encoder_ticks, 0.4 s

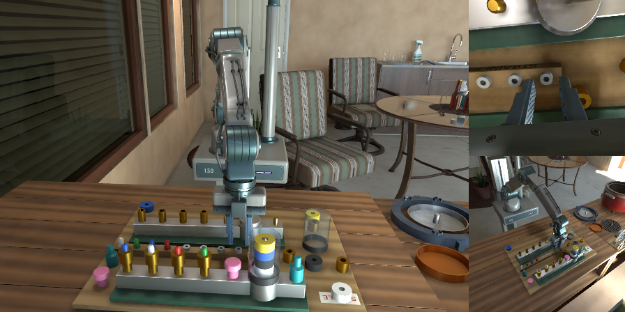R joints -4 46 6 80 -5 54 9, 664 75 865, 1 0 -100, -3 100 0, 27. Torso joints 477. Base. Camera 1330 114 1308, -94 -7 -34, -8 100 0
2007,2574,2112,2956,1990,2658,2147,27,477,0,0,2048

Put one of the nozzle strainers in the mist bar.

2007,2578,2112,2954,1990,2656,2147,27,477,0,0,2048
